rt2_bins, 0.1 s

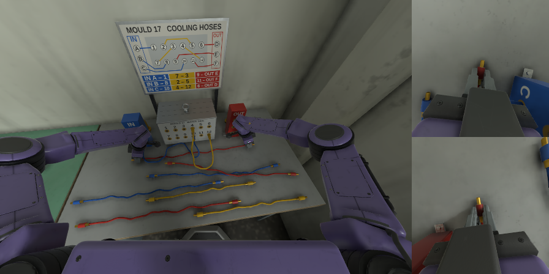R 594 -256 867, 6 -39 -92, -99 -15 0, 15. L 498 375 868, -6 39 -92, 99 15 0, 15. Base. Head 0 52. Camera 126 0 1537, 62 0 -79, 0 -100 0

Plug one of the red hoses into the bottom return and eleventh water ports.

0 124 130 139 128 128 130 255 124 125 140 128 130 126 254 128 128 128 128 128
